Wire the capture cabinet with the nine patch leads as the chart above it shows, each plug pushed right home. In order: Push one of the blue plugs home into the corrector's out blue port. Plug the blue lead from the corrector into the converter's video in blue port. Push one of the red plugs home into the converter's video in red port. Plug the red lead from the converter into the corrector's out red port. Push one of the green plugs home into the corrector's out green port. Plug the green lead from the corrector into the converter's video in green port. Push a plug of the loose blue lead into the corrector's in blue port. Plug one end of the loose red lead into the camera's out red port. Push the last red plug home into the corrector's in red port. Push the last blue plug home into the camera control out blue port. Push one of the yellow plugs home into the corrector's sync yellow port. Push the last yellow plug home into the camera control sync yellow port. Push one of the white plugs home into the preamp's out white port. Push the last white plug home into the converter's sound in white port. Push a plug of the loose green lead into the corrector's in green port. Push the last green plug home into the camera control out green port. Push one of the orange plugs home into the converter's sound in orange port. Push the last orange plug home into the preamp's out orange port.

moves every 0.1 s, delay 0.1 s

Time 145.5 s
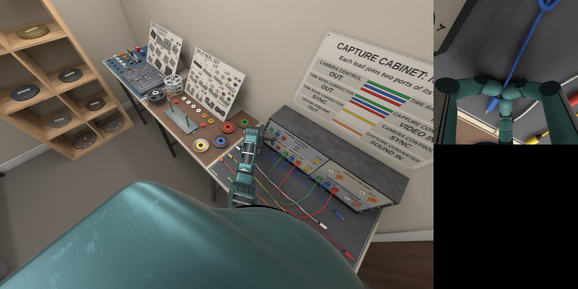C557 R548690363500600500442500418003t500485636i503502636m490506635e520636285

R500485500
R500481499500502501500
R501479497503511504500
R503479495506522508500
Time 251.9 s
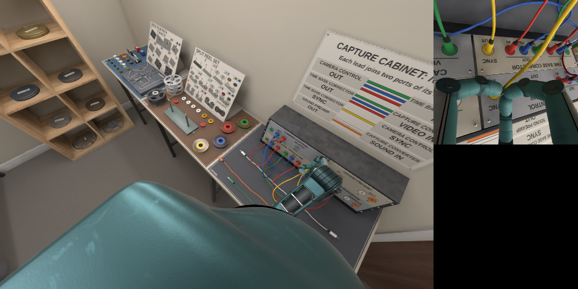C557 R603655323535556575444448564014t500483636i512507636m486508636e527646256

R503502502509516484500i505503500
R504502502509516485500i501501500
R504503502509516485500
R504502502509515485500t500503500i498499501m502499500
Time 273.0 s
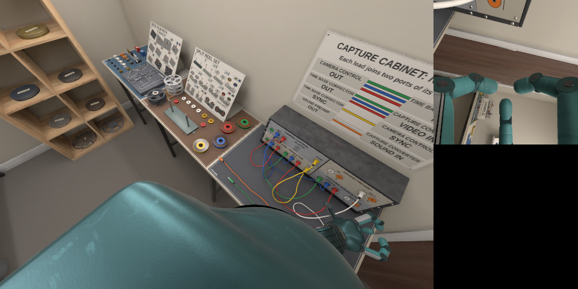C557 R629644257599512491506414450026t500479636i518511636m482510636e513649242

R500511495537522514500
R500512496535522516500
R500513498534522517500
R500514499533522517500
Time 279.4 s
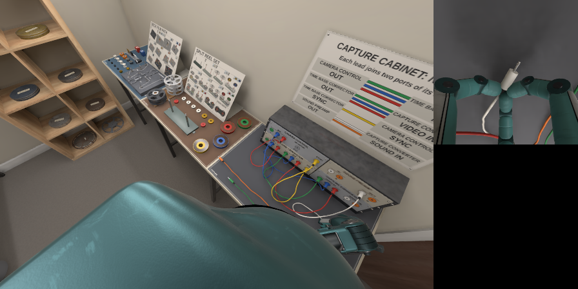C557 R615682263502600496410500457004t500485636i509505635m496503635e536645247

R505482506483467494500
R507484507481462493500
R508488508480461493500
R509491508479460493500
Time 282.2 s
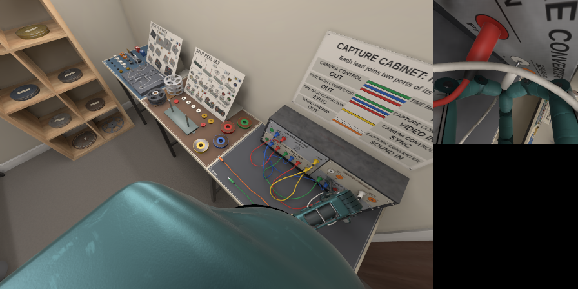C557 R640680283577562488547431445004t500485636i509505635m496502635e543641256

R500498503500499499500
R499497504501498499500
R498496504502497499500
R497494505502496498500
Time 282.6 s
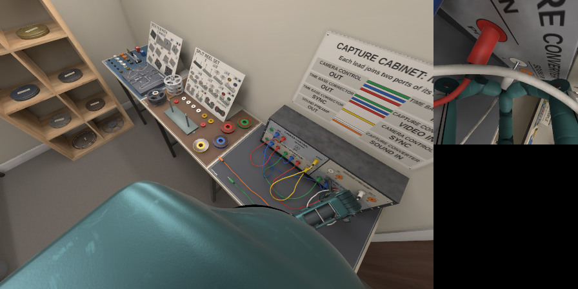C557 R639679283579561492547431445004t500484637i509505635m496502635e542642255

R496494505502496497500
R495494507502496497500t500507496i494497496m507496496
R496494508502495498500
R497494508502495498500
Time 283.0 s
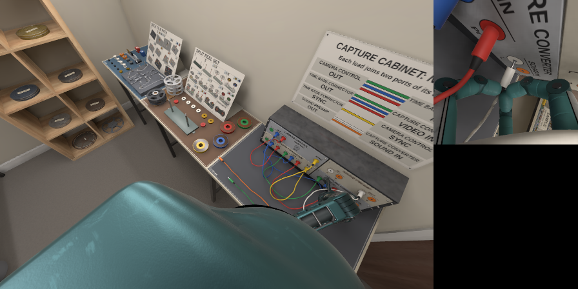C557 R638677285581558497548431446003t500484637i509505635m496502635e539643254

R500496508502497498500
R502497507
R502498505
hold
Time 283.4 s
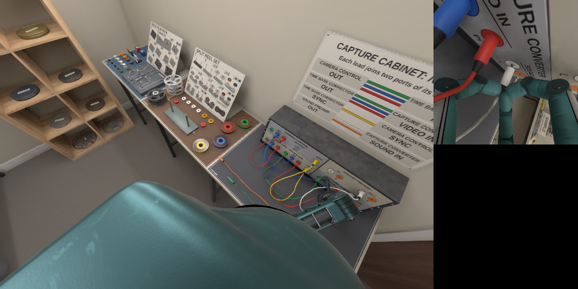C557 R638676286582557500548431446003t500484637i509505635m497502635e539643254

hold
R501499502t500508496
R500499501502498499500t500505496i497498497m502499497
R500500502508492498500t500501498i503502499m494504500
R500501503514486496500t500498499i507504501m488507501
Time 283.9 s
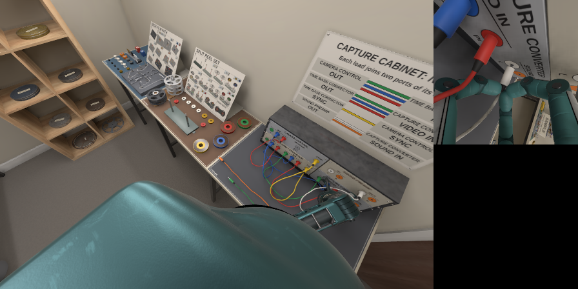C557 R637676286582557504549432446003t500484637i509505635m496502635e537644251

R501501503517483495500t500497500i508504502m487507502
R502502503518483495500i508505503
R502502503518483495500t500497501i506503502m496502501
R502502502518483494500
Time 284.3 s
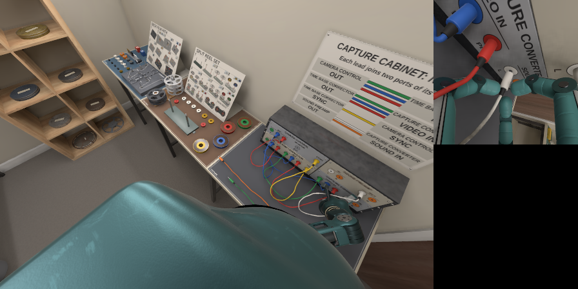C557 R638676288581546537559442443020t500482636i516509636m484509636e537644246

R502502502518482494500i502501501
R502502502517484495500t500503500i499499500m502499500
R503500502514490493500t500503499i497498498m502499499
R503500503509496492500t500508496i491495494m508495495
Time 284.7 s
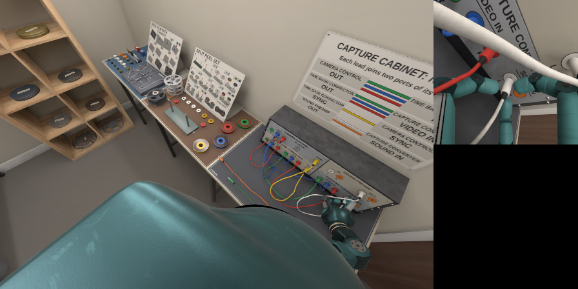C557 R639676290572523566567451444020t500483636i517510637m485509636e545641242

R502500503504499495500t500504500i496498500m503498500
Rt500503501i497498501m503498501
Rt500496502i499499503m497502503
Ri497498501
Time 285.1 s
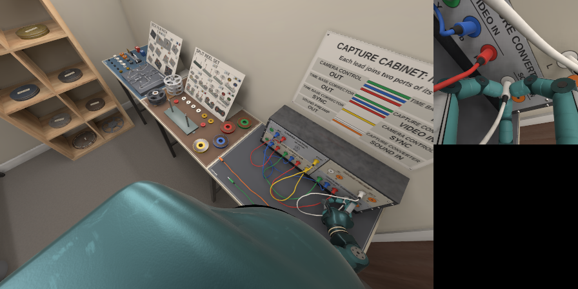C557 R639676290572517567565450443012t500486636i513507636m488507636e546641242

Rt500497500i496498500
Ri496497500
Ri496497500
Rt500506497i493496495m508495495
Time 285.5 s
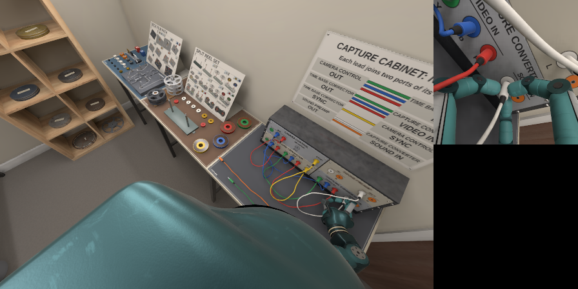C557 R639676291572517567565450443013t500483636i509505637m486508637e545641242

Rt500514491i485491485m517490486
Rt500519486i478487475m524486477
Ri478487475
hold
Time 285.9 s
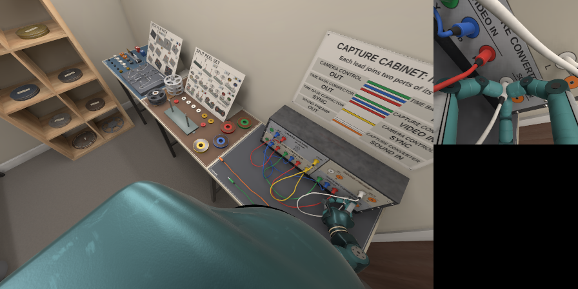C557 R640676291572517567565450443008t500487635i509505636m489507635e546641242

hold
R499503500
R500503501
R501503502
R503503504500500501500
R505503506
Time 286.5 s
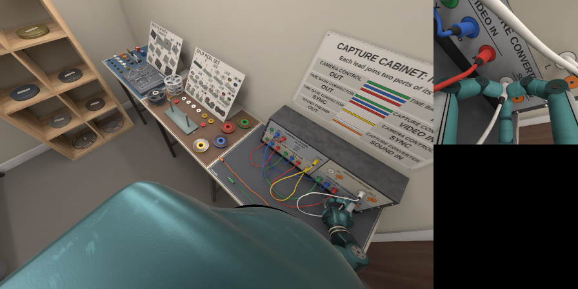C557 R641676291572517567565451442008t500487635i509505636m489507635e547641242

R507503508
R509504509i478487477m522488479
R510504510
R510504510
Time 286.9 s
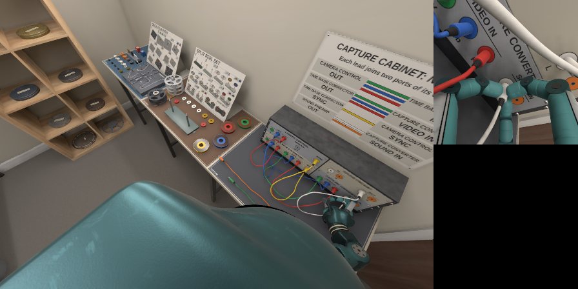C557 R642676293572517567565451442008t500487634i509505633m488507635e549640244

R510504510
Ri478488481
hold
hold
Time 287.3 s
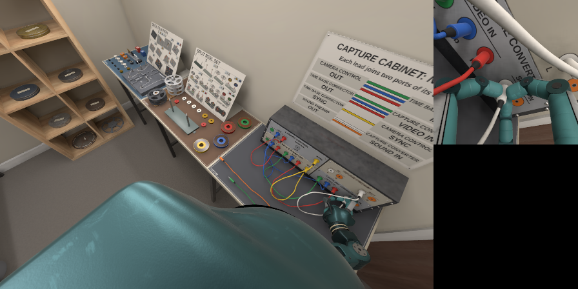C557 R643676293572517567565451442008t500486634i508505632m488507635e550640244

hold
R505504506
R502504503t500513491i483490488m518490485
R501504502t500504497i494496496m507496495
R500503502t500499500i499500500m500500499
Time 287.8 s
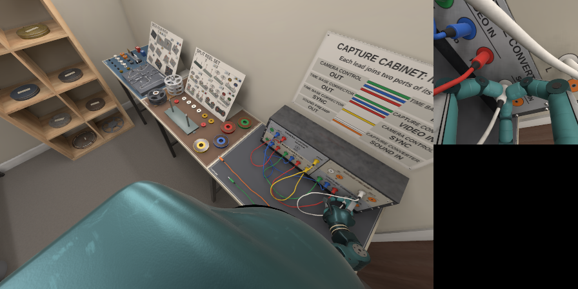C557 R641676292572517567565451442007t500486635i508505632m488507635e548640243

R500503502t500498500i501500500m499501500
R500502501t500498500i501501500m498501500
R499502500t500497500i502501500m498501500
R497501498t500495500i506503500m495503500
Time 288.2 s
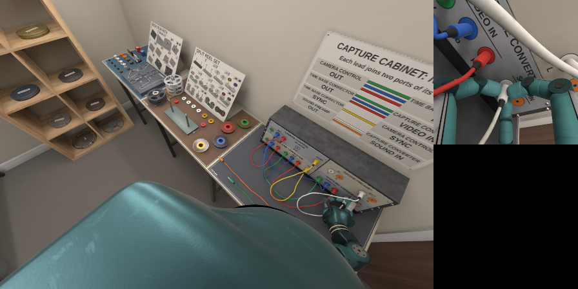C557 R640676292572518567566451443013t500483635i510506633m486508635e547640242

R493500494499500501500t500496501i508505502m495503501
R488498488497500503500t500497501i508505503
R481496482495500505500i505503503
R479495480494500507500t500499501i502501502
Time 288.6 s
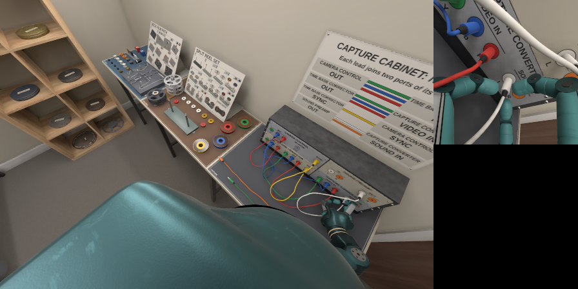C557 R635676287571524566568451445025t500480636i518510635m482510636e541643241

R486497487496500505500
hold
hold
hold
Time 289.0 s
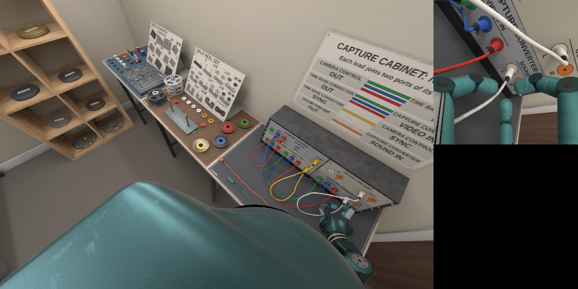C557 R632675283570529565570452447026t500479636i518511636m482510636e538644240

R500500500
hold
R503501504501500498500
R510503510505500495500
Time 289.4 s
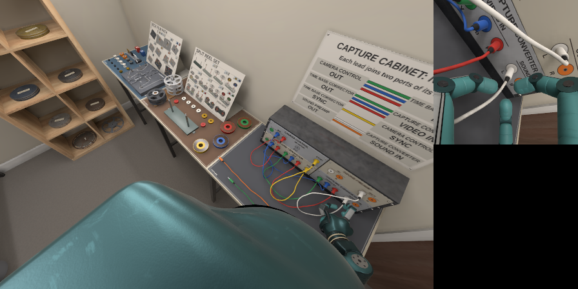C557 R633675285570526566569452446026t500479636i518511636m482510636e539644240

R514504513506500493500t500501500
R513503512505500494500t500504498i495497498m505497498
R509501509t500503500i498499500m501499500
R506499506t500504500i496498500m504498500
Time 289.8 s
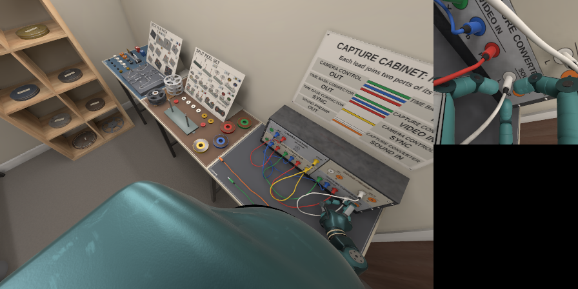C557 R637676289572518567566451443020t500482635i516509635m484509635e543642241

R504500504t500503501i497498501m503498501
Rt500504501
Rt500504500i496498500m504498500
Rt500504500i496498500m504498500
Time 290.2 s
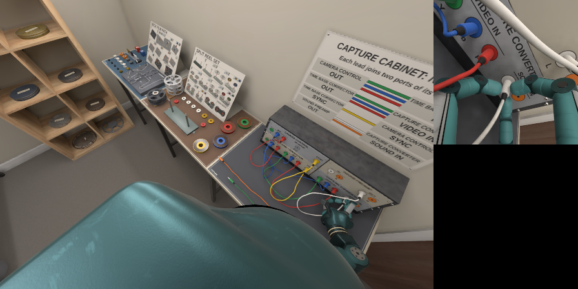C557 R639676290572518567566451443012t500486637i512507636m487507636e545641241

Rt500502500i496498500m504498500
Rt500499500i496498500m499500500
Rt500504497i495497496m505497496
Rt500512491i486492488m515491487
Rt500515488i483490483m519489483
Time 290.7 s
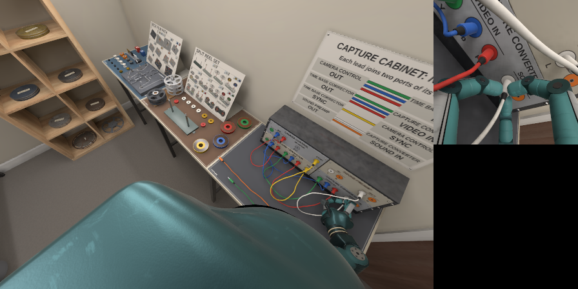C557 R639676290572518567566451443008t500488636i510506636m489507636e545641241

Rt500514490i483490484m518490485
Ri482490483m519489484
R500502500500500500500t500515488i480488480m521488481
R500502501t500517487i478487477m523487478
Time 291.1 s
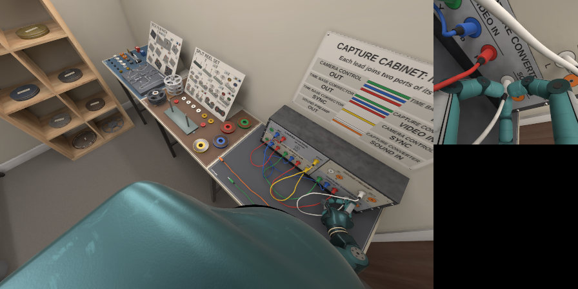C557 R639676290572517567565451443007t500488636i510506636m489506636e545641242

R501501502t500518486i477487476m523486477
R503501503
R505502505
R507502507
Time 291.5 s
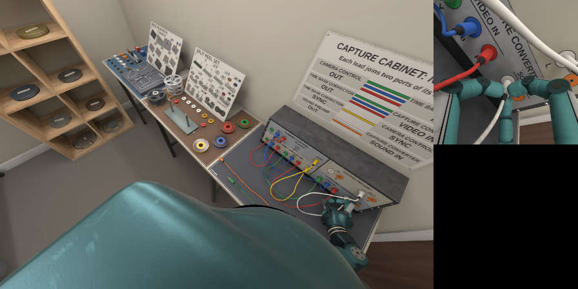C557 R640676291572517567565451443007t500488635i510506636m489506635e546641242

R509502509
R511502510
R511502511
R509502509
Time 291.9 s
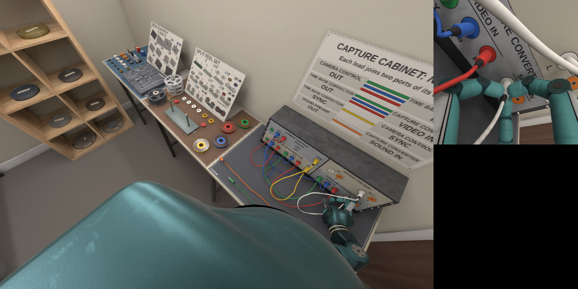C557 R641676292572517567565451443008t500488635i510506635m489506635e548640243

hold
hold
R506502506
R503502503t500514490i482489485m519489484
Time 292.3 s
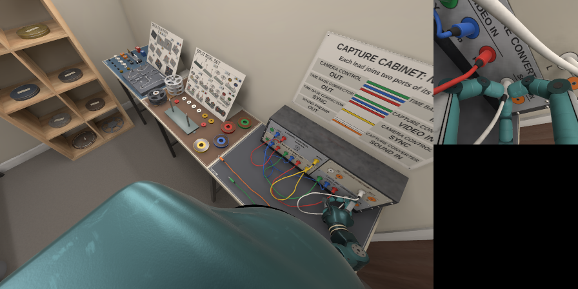C557 R641676292572517567565451443008t500488635i510506635m489506635e548640243

R502502502t500505497i493496496m507496496
R501501501t500499500i499500500m501500500
R500501501t500498500i501500500m499500500
R501500501t500498500i502501500m499501500
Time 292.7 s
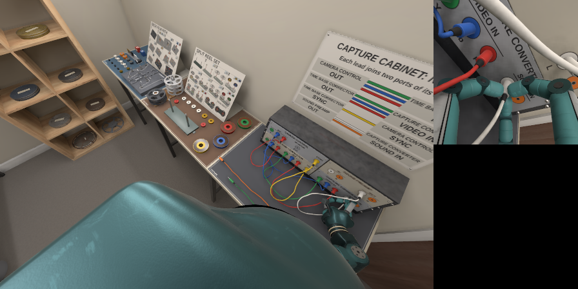C557 R640676291572518567565451443010t500486636i511506635m488507636e546641242

R500500500t500498499i502501499m498501499
R498499498t500494500i506503500m495503500
R492499493499500501500t500493500i506504500m493504500
R487499488497500503500t500495501i506503501m495503501
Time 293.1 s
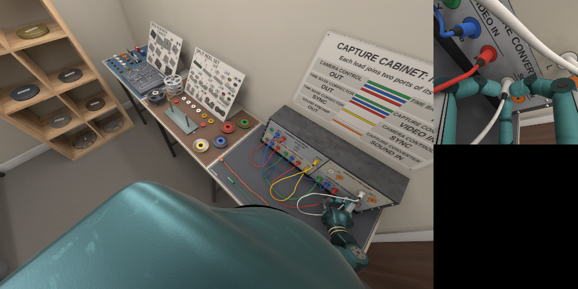C557 R638676289572519567566451443020t500481635i515509635m484509635e544642241

R483497484495500505500i503502501
R480494482494501508500t500499501
R479486480497506510500
R477478478502513512500
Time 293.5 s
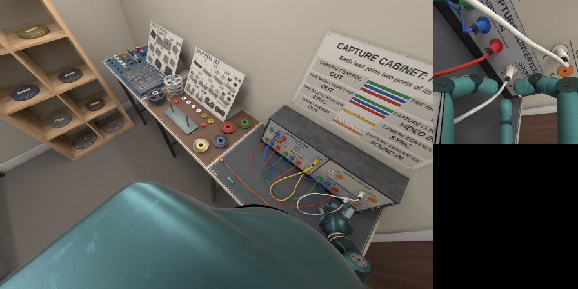C557 R630673282571531563569455444026t500479636i518510636m481511636e535645240

R473468473505518514500
R470460467506522517500
R470456463506524519500
R471456462507525520500
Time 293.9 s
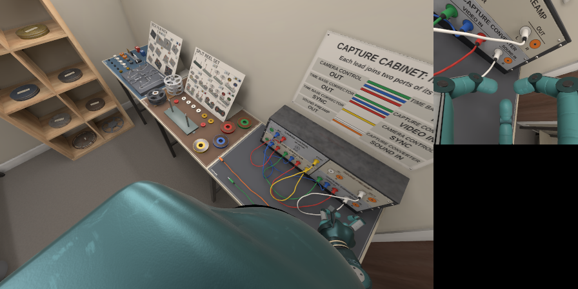C557 R616655265578549539554479418026t500479637i518510636m481511636e521648240

R474459459508527522500
R476465457508529523500
R480476457508531525500
R485489459508532526500
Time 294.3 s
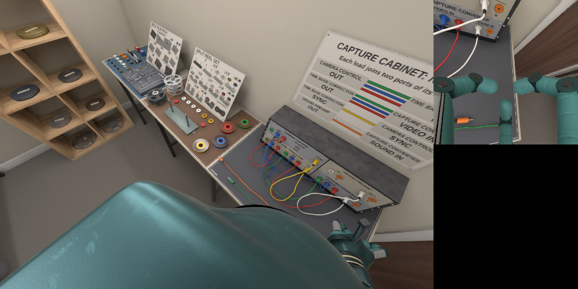C557 R606644248570569516522500402026t500479637i518510636m481511636e523648237

R490506463508533526500
R495521467508533526500
R499535473508532526500
R501543479508532526500
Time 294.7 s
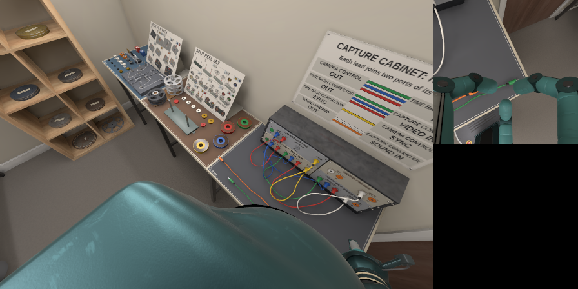C557 R603655232536593497465511407026t500479637i518510636m481511636e529647234

R502547485508531525500
R504544489507529523500
R504534494505523518500
R503522498504517513500
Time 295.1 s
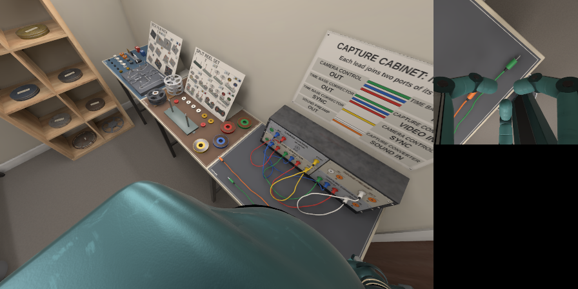C557 R603672228504600499430502429026t500479637i518510636m481511636e532646234

R501511499502510507500
hold
hold
hold
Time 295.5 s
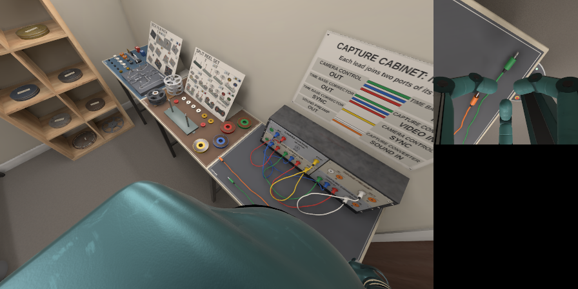C557 R603673228500600500426500433026t500479637i518510636m481511636e534645234

R499511500500499500500t500497500i503502501m498501500
R499523499500498500500
R498528499500497500500
R498527499
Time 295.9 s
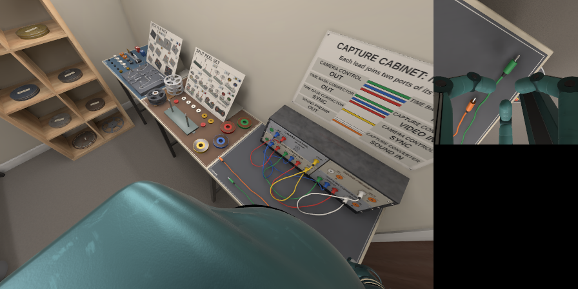C557 R602683228500600500428500431031t500476637i520512637m480512636e531646234

R499523499500499500500
R500517500
R500512500
R499509500
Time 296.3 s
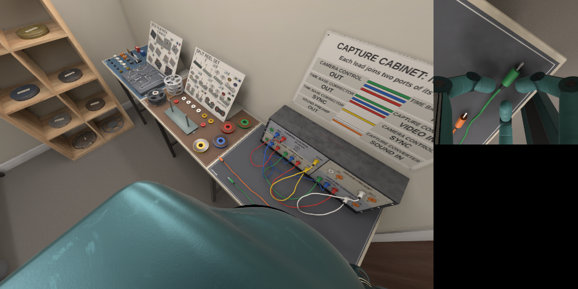C557 R602690227500600500428500430031t500476637i521512637m480512636e529647235

R499505500
hold
hold
Rt500506500i495497500m504498500
hold
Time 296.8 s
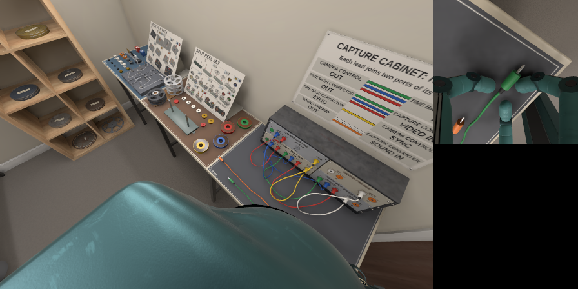C557 R602691227500600500428500430031t500476637i521512637m480512636e528647235

Rt500506500m504498500
Rt500504500i495497500m504498500
Rt500503500i495497500m504498500
Rt500503500m504498500
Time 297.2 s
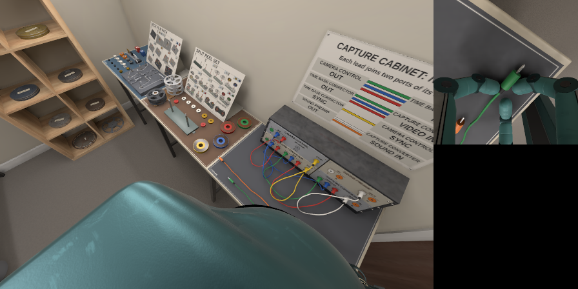C557 R602691227500600500428500430017t500483637i514508637m485509636e528647235

Rt500504500i495497500m504498500
Rt500499500i499500500m504498500
Rm504498500
Ri500500499m504498500
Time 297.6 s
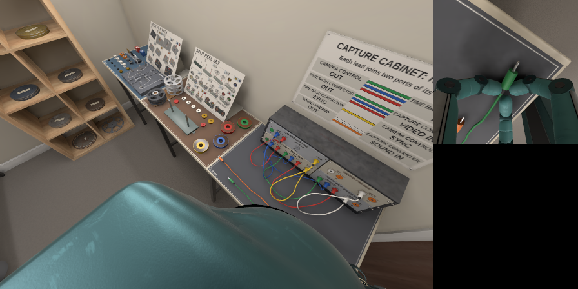C557 R602691227500600500428500430012t500483637i512507637m489506636e528647235

Rm504498500
Rm504498500
Rm504497500
Rt500502499i499499499m501499499
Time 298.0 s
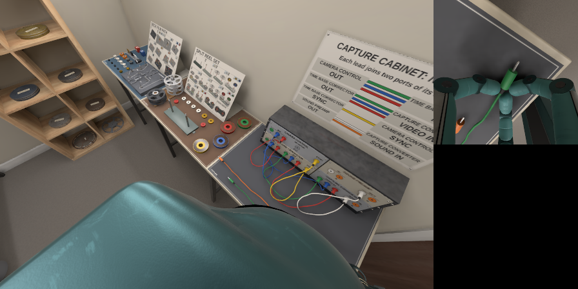C557 R602691227500600500428500430009t500483637i512507637m493504637e528647235

Rt500504498i495497497m503498497
Rt500507496i492496495m505497494
Rt500505498i494497497m504498497
Rm504498497
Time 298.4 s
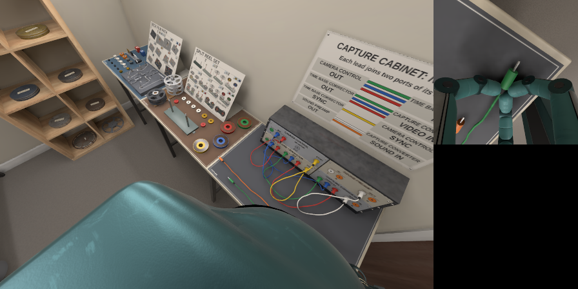C557 R602691227500600500428500430005t500485636i510506635m495503635e528647235

R501501500
Rt500505497i495497497m504497497
R500500500
Rm505497496
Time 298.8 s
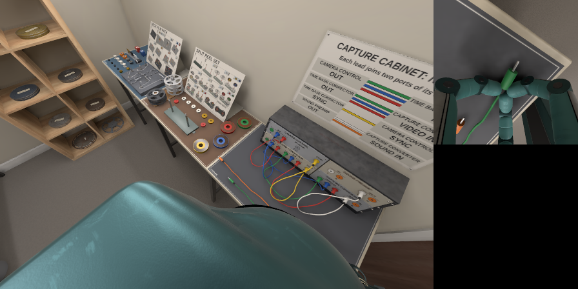C557 R602691227500600500428500430005t500485636i509505635m495503635e528647235

hold
R500498500t500506497i494497496
R500494500m505497496
R499488502
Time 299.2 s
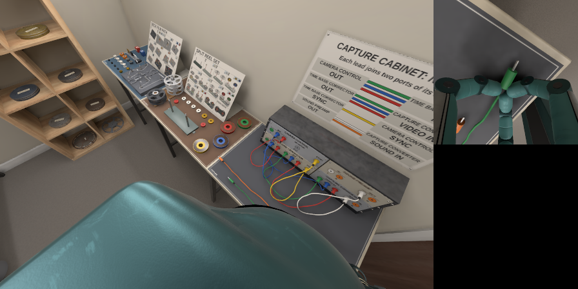C557 R602690227500600500428500430004t500485636i509505635m495503635e528647235

R496483506i494496496m506497496
R491478514499497499500
R483474524497493498500
R476472535495488496500
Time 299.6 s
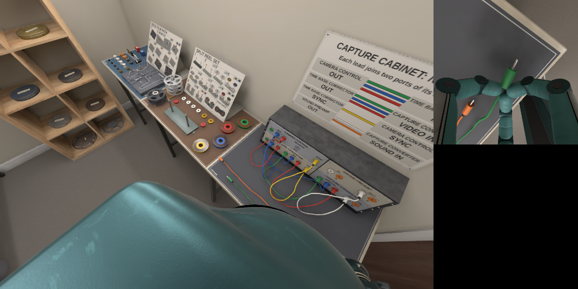C557 R597679235503600497434499425004t500485636i509505635m495503635e526647237

R471472545492482494500
R468473551491479493500
R468476553492479494500
R470479555493481494500
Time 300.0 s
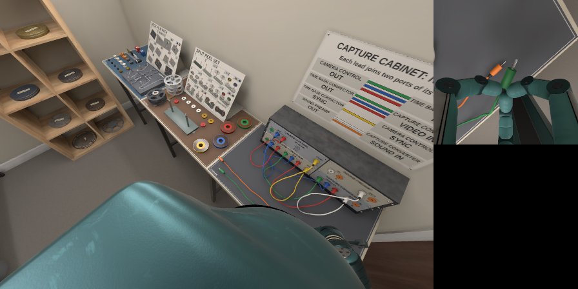C557 R586669254514598487455495411004t500485636i509505635m495503635e516649242

R471480556493482494500
R471482557493483495500
R472484558494484495500
R473485559494484495500
